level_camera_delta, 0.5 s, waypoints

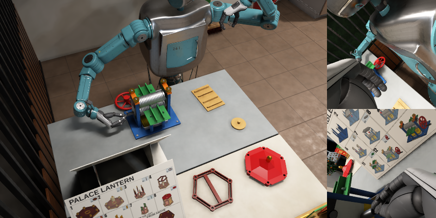R -207 1145 924, 92 0 40, 35 52 -78, 0, tips 13 50 122, 22 53 125, 3 52 126. L 338 874 1313, 0 100 0, 97 0 24, 38, tips 15 -20 124, 21 -74 125, 4 -73 125. Base. Camera 1246, 0 76 65, 100 0 0

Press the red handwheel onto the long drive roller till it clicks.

R488500495500500500502t501484502i501510501m499509501 L500500500500500500501t500500500i500500500m500500500 B500500500
